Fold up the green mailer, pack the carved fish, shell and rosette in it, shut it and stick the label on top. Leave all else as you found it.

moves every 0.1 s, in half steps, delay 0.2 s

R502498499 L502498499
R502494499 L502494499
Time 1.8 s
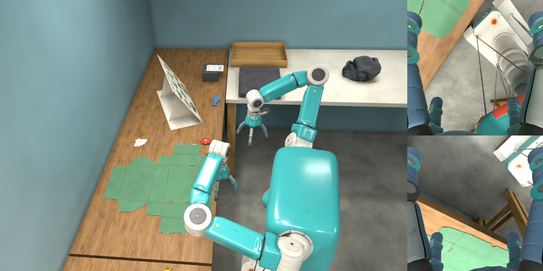C542 R551781563500600500478500403126t500427623i572500623m500572623r428500623e620706575 L509781481500600499523501597126t500573623i573500623m500427623r427500623e490744414

R502488499e500488496 L502488499e502486499
R502478499e500474496 L500478500e503474497
R502470499e499466498 L502468499e503464497
R502462499e499460498 L502462499e506458498
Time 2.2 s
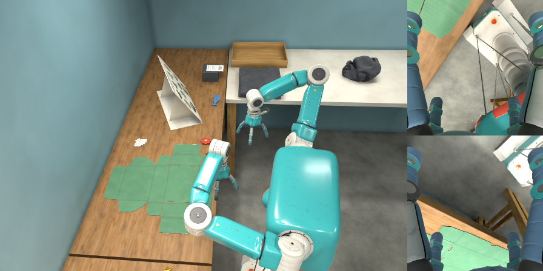C542 R552779563500600500478500403126t500427623i572500623m500572623r428500623e620704574 L509778481500600499523501597126t500573623i573500623m500427623r427500623e491740413

R500456500e501458497 L502456499e506452498
R500448500e503458497 L502448499e506450498
R502452499e504458498 L502452499e506454498
R502456499e502458499 L503456501e506456498
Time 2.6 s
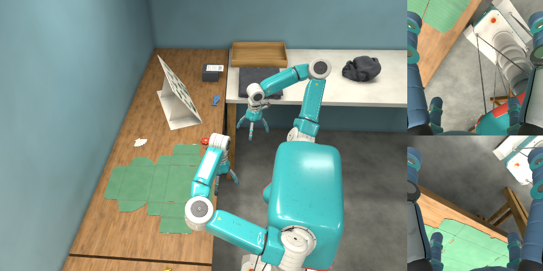C542 R551769563500600500478500403126t500427623i572500623m500572623r428500623e620695573 L509769481500600499523501597126t500573623i573500623m500427623r427500623e492730413

R502458499e500460500 L500458500e504456498
R502458499e500460500 L500458500e504456498
R502462499e500460500 L502460499e504460498
R500462500e498462501 L502464499e504462498
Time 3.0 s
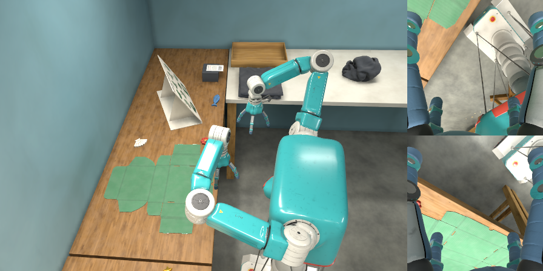C542 R552760563500600500478500403126t500427623i572500623m500572623r428500623e620685573 L509759481500600499523501597126t500573623i573500623m500427623r427500623e493720412

R500462500e501462502 L502464499e502462499
R500458500e500460500 L500458500e504458498
R502458499e500460500 L502458499e504458498
R502460499e500460500 L502460499e502460499
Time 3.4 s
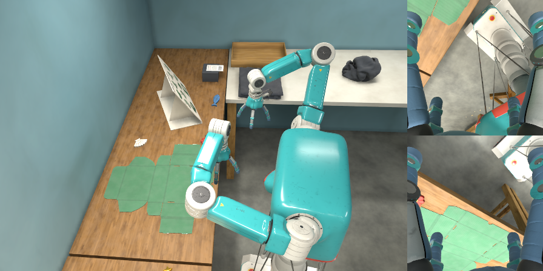C542 R551752563500600500478500403126t500427623i572500623m500572623r428500623e620677573 L509751481500600499523501597126t500573623i573500623m500427623r427500623e494711412

R502462499e500460500 L502462499e502462499
R500458500e500460500 L500458500e502460499
R500458500e500460500 L500458500e502460499
R502462499e500460500 L503460501e502460499
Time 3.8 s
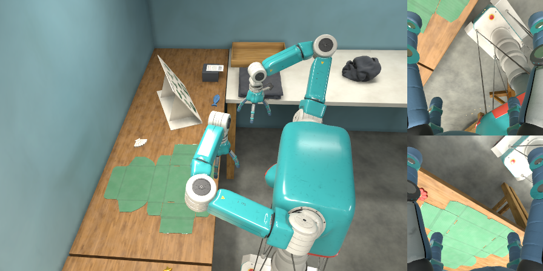C542 R551743563500600500478500403126t500427623i572500623m500572623r428500623e620668573 L509743481500600499523501597126t500573623i573500623m500427623r427500623e494702412

R503460501e500460500 L503460501e502460499
R503458501e499458498 L502458499e502458499
R502458499e499458498 L502458499e502458499
R501460497e499458498 L502460499e502460499
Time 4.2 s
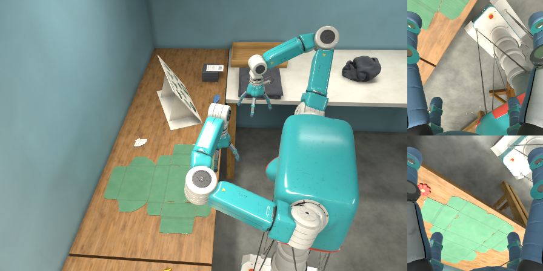C542 R552735564500600500478500403126t500427623i572500623m500572623r428500623e620659573 L509734481500600499523501597126t500573623i573500623m500427623r427500623e495693412

R500458500e499458498 L500460500e502460499
R502458499e499458498 L500458500e502460499
R502458499e499458498 L502458499e502458499
R502460499e499458498 L502458499e502458499
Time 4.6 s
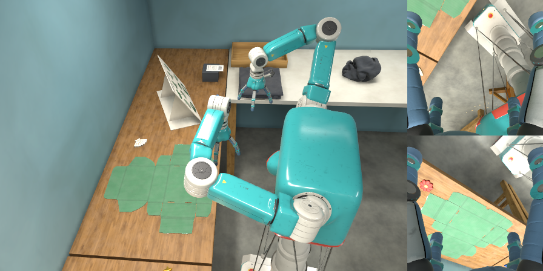C542 R551726563500600500478500403126t500427623i572500623m500572623r428500623e620649572 L509725481500600499523501597126t500573623i573500623m500427623r427500623e495683412

R501460502e498458496 L502460499e499460498
R500464500e497458497 L502466499e499464498
R502474499e496462500 L502474499e499468498
R502484499e497474499 L500482500e499478498
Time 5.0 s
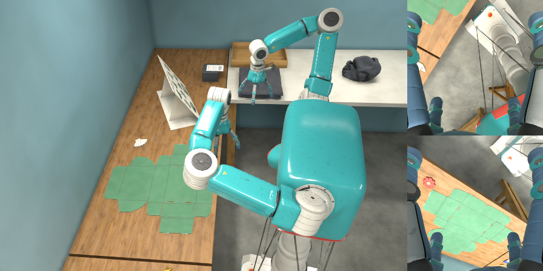C542 R551718563500600500478500403126t500427623i572500623m500572623r428500623e619640572 L509717481500600499523501597126t500573623i573500623m500427623r427500623e495675411

Re498488496
hold
hold
hold
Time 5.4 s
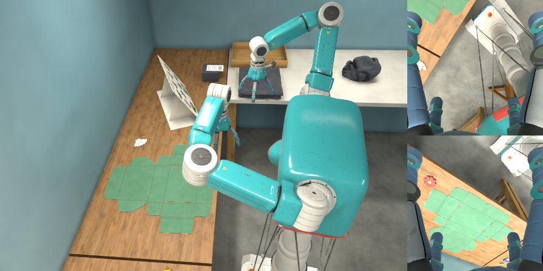C542 R551716563500600500478500403126t500427623i572500623m500572623r428500623e619636571 L509716481500600499523501597126t500573623i573500623m500427623r427500623e495672411

hold
L502496499 B498500494
B495500483
B491500469
R510494498 B488499457
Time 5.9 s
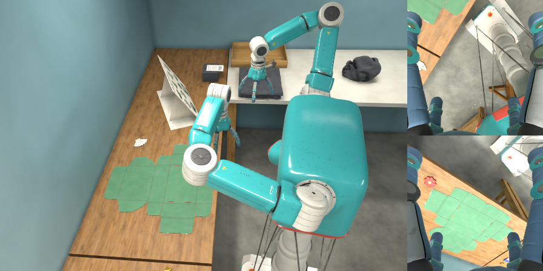C542 R554716564501600500476500403126t500427623i572500623m500572623r428500623e622636570 L510716482500600499524501597126t500573623i573500623m500427623r427500623e495672413

B485498446
R503498501 L503498501 B483497436
B481496425
L501498502 B479496415
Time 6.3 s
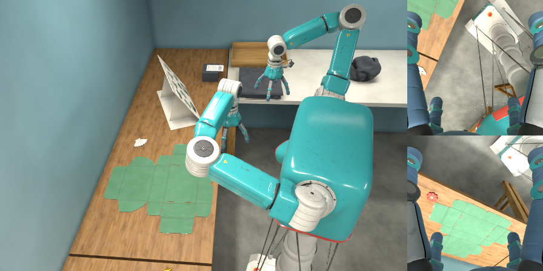C542 R576716564500600500463500407126t500427623i572500623m500572623r428500623e643636562 L521715489500600499537501593126t500573623i573500623m500427623r427500623e497672422

R504496498 L502496499 B478494408
B478493402
L501498502500502500500 B479492399
B481490400
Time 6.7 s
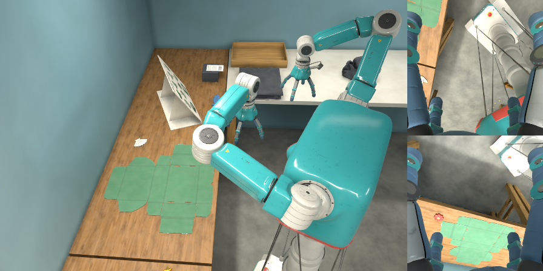C542 R606716561500600500447500415126t500427623i572500623m500572623r428500623e672636546 L538715497500600499554501584126t500573623i573500623m500427623r427500623e502672436

B484489406
B487488414
B489487425
L498498501 B492486441
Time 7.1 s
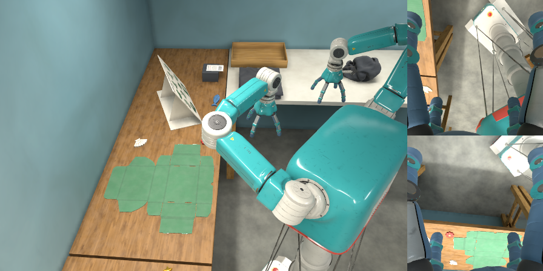C542 R635716553500600500431500428126t500427623i572500623m500572623r428500623e697636525 L556715504500600499570501571126t500573623i573500623m500427623r427500623e508672452

R498498501 B495484457
R496498502 L497498499500498500500 B498484474
hold
hold
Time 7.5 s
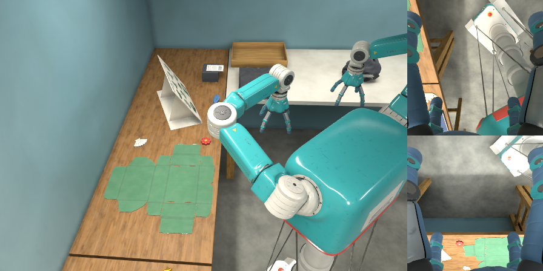C542 R649716548500600500423500436126t500427623i572500623m500572623r428500623e707636513 L565715508499600499577501564126t500573623i573500623m500427623r427500623e512672461

hold
R502496495 L502496495
hold
hold
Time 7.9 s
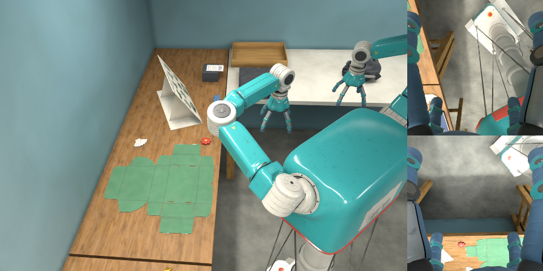C542 R649716547500600500423500436126t500427623i572500623m500572623r428500623e707636513 L565715508499600499577501563126t500573623i573500623m500427623r427500623e511672462

hold
hold
hold
B502500501
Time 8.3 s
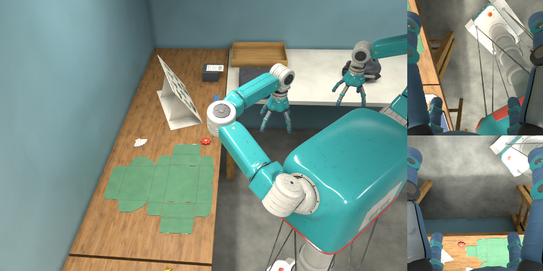C542 R649716548500600500423500436126t500427623i572500623m500572623r428500623e707636513 L565715508499600499577501563126t500573623i573500623m500427623r427500623e511672462

B508500502
B517500505
B527500512
B536501522
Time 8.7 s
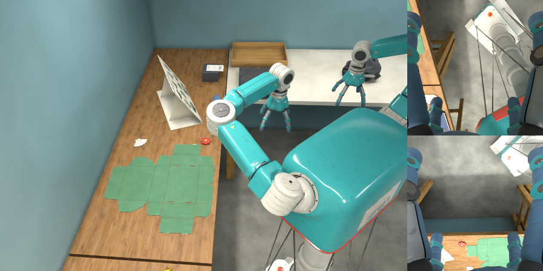C542 R648716550500600500422500437126t500427623i572500623m500572623r428500623e705636515 L564715511499600500578501563126t500573623i573500623m500427623r427500623e509672466

B544502529
R494498502 B551503532
B557504532
L498498501 B562505530
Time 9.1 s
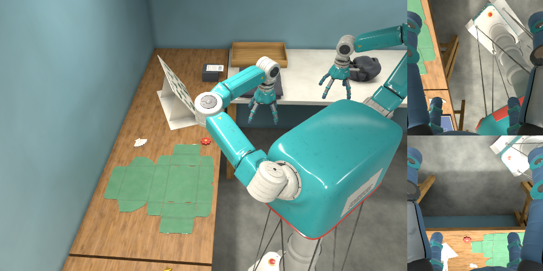C542 R631716566500600500425500434126t500427623i572500623m500572623r428500623e690636533 L549715525499600499576501566126t500573623i573500623m500427623r427500623e496672477

B565506528
B567506525
B568507519
B566507514
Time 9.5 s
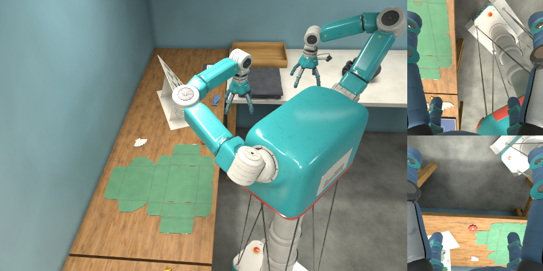C542 R602716590500600500431500428126t500427623i572500623m500572623r428500623e664636563 L523715541500600499569501572126t500573623i573500623m500427623r427500623e475672488

R502498499 B563507508
L504498498 B559507503
B554507499
B546507493
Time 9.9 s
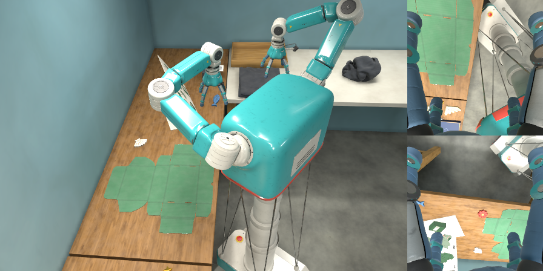C542 R571716612500600500437500422126t500427623i572500623m500572623r428500623e636636589 L497716556500600499563501578126t500573623i573500623m500427623r427500623e454672499

B538507490
B530507487
B521507484
B510508481
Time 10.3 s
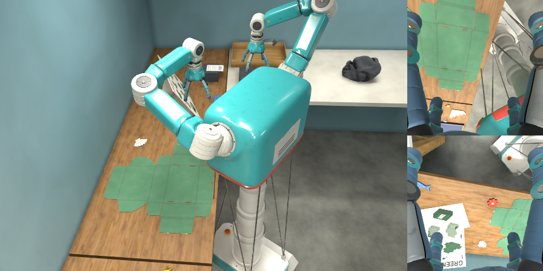C542 R553716623500600500440500420126t500427623i572500623m500572623r428500623e618636603 L481716565500600499560501580126t500573623i573500623m500427623r427500623e441672507

B501508485
B493506504
B486505526
R499498498 L498498496 B479504547
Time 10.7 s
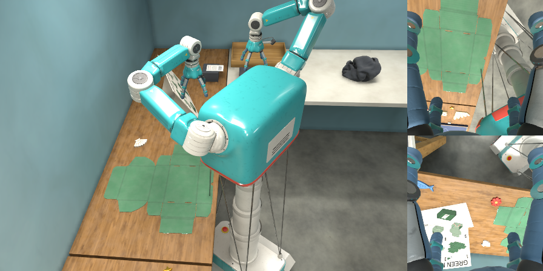C542 R556716623500600500438500422126t500427623i572500623m500572623r428500623e620636601 L482715567500600499563501578126t500573623i573500623m500427623r427500623e439672511

R497498499 B474504567
B469504582
L501496497 B465504592
B462505599
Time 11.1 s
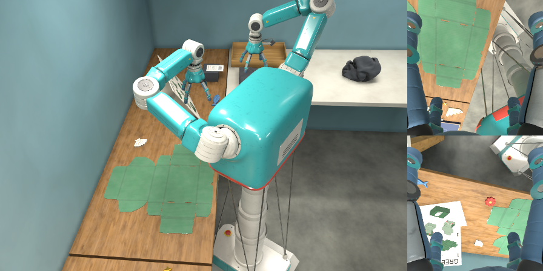C542 R552716619500600500446500416126t500427623i572500623m500572623r428500623e618636604 L485715555500600499554501584126t500573623i573500623m500427623r427500623e448672494

R497498499 B460505604
L500498500 B459507604
B460508601
B463510597
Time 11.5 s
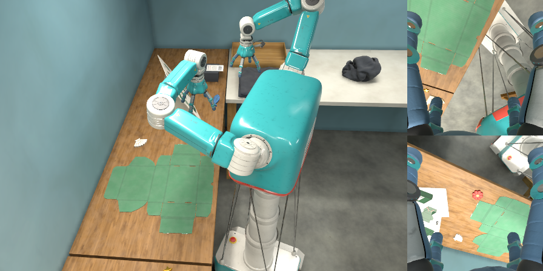C542 R540716610500600500466500406126t500427623i572500623m500572623r428500623e608636610 L488715533500600499535501594126t500573623i573500623m500427623r427500623e466672466

B466511592
B469512584
R501498502 B474514573
R503498503 B481515560
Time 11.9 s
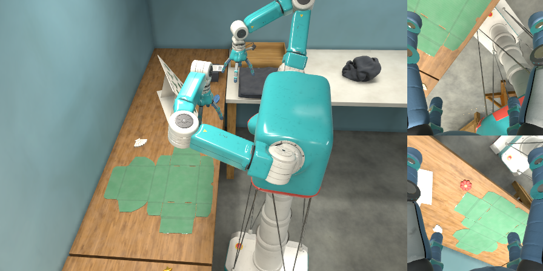C542 R532716601500600500483500401126t500427623i572500623m500572623r428500623e599636613 L495715516500600499517501599126t500573623i573500623m500427623r427500623e485672446

B488516547
L496500500
hold
R502500504 L502498504
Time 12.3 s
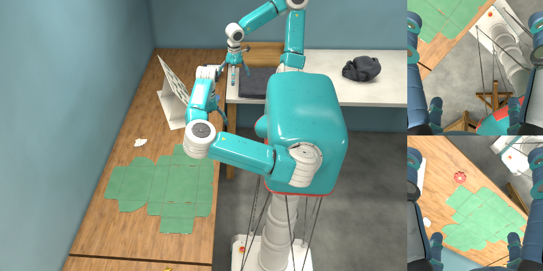C542 R526716595500600500493500400126t500427623i572500623m500572623r428500623e591636614 L497715507500600499507501600126t500573623i573500623m500427623r427500623e494672436

R508498503 L506496504
hold
hold
hold
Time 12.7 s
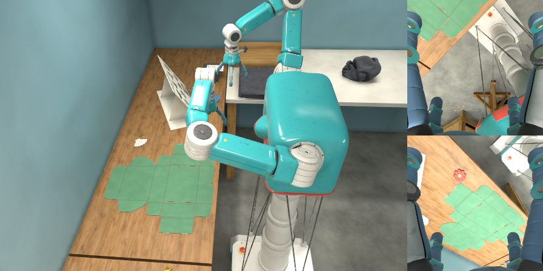C542 R526716595500600500494500400126t500427623i572500623m500572623r428500623e591636614 L498715507500600499506501600126t500573623i573500623m500427623r427500623e495672436

hold
hold
hold
B500500500
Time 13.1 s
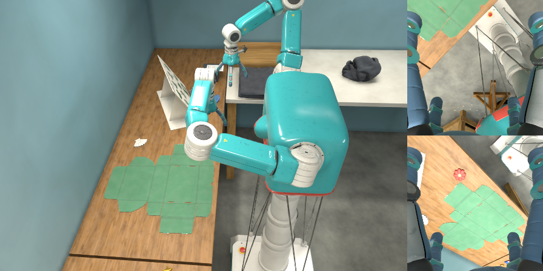C542 R525716595500600500494500400126t500427623i572500623m500572623r428500623e591636614 L497716507500600499506501600126t500573623i573500623m500427623r427500623e496672436

L502500504501498497500
L506504508506496493500
L514506514511492489500e498508494
L518506518513488484500e498506494
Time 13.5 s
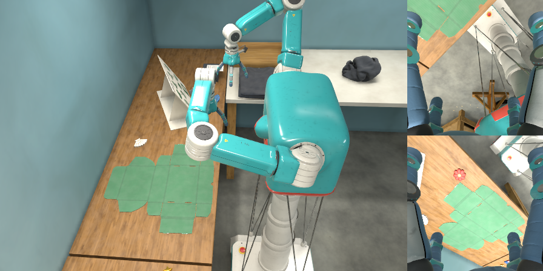C542 R526716595500600500494500400126t500427623i572500623m500572623r428500623e591636614 L498716508503600501504499600126t500573623i573500623m500427623r427500623e495673436

L522508526517484478500e497510493
L525508533521480472500e495518489
L524506538525474466500e494524485
L526500541527468461500e494524485
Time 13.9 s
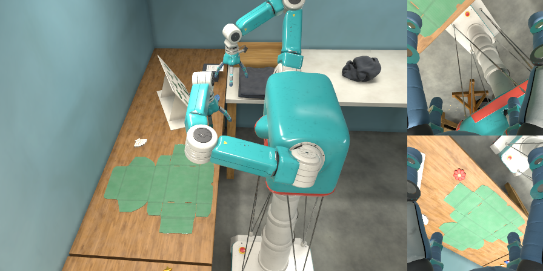C542 R526716595500600500494500400126t500427623i572500623m500572623r428500623e591637614 L503718514518597515491487599126t500573623i573500623m500427623r427500623e495675434

L524494548527464456500e495526487
L520486552528460452500e495530487
L510478556527454445500e495534483
L497472555527448441500e496532480
